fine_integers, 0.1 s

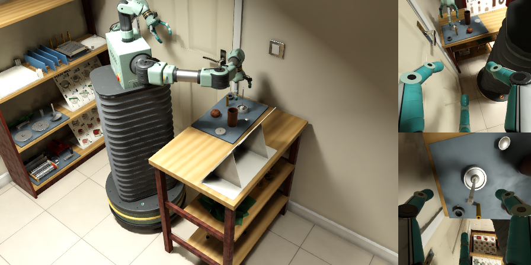R 574 -214 953, 15 8 -99, -98 13 -14, 128, tips 0 -72 147, 62 36 147, -62 36 147. L 301 276 1131, 26 -72 -64, -79 -54 29, 90, tips 0 53 147, 46 -26 147, -46 -26 147. Base. Camera -384 -1853 2183, 31 71 -63, 91 -41 -2
57393,-21372,95278,-19723,22236,-547,12770,0,-7232,14696,6228,3564,14717,-6191,3573,14719,30138,27578,113072,21889,-9798,7814,8982,0,5318,14687,4586,-2636,14688,-4574,-2610,14691,0,0,0

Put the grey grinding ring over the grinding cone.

57388,-20600,94750,-20152,22124,-496,12453,0,-6832,14796,5728,3364,14917,-5791,3273,14919,30141,27588,113070,21896,-9806,7815,8989,0,5315,14606,4616,-2666,14710,-4600,-2609,14715,15,5,-2
